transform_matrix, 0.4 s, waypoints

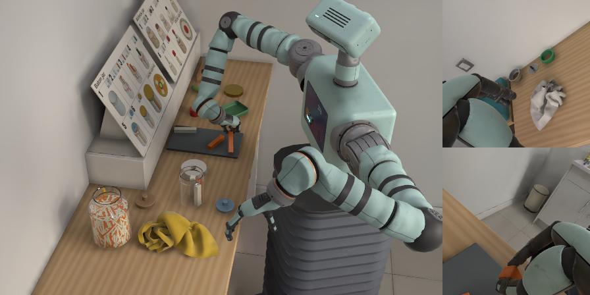R 229 -417 71, -4 -34 -94, -99 14 -1, 7, tips 13 26 104, 13 53 105, 5 37 61. L 355 433 434, 0 0 -100, -100 0 0, 81, tips 13 10 103, 18 -89 104, 3 -90 105. Base. Camera 600 1329 1383, -15 -78 -61, -98 18 2
right matrix: -0.136 -0.990 -0.043 0.229 -0.931 0.142 -0.337 -0.417 0.339 -0.006 -0.941 0.071; gripper: 0.007; thumb: 0.013 0.026 0.104; index: 0.013 0.053 0.105; middle: 0.005 0.037 0.061
left matrix: -0.001 -1.000 0.002 0.355 -1.000 0.001 0.000 0.433 0.000 -0.002 -1.000 0.434; gripper: 0.081; thumb: 0.013 0.010 0.103; index: 0.018 -0.089 0.104; middle: 0.003 -0.090 0.105
base: 0.000 0.000 0.000

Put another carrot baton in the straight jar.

right matrix: 0.006 -1.000 0.005 0.251 -0.851 -0.008 -0.525 -0.362 0.525 -0.001 -0.851 0.199; gripper: 0.004; thumb: 0.013 0.028 0.105; index: 0.013 0.051 0.105
left matrix: -0.001 -1.000 0.002 0.356 -1.000 0.001 0.000 0.433 0.000 -0.002 -1.000 0.434
